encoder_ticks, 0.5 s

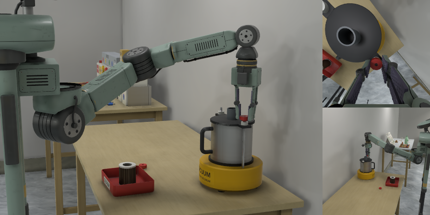R joints -39 113 83 71 70 103 -83, 807 11 264, 0 0 -100, 75 -66 0, 29. Torso joints 613. Base. Camera 153 -1314 557, 27 95 -19, 96 -27 0
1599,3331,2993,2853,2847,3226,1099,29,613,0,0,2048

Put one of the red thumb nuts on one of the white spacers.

1604,3288,2937,2858,2903,3265,1883,24,612,0,0,2048
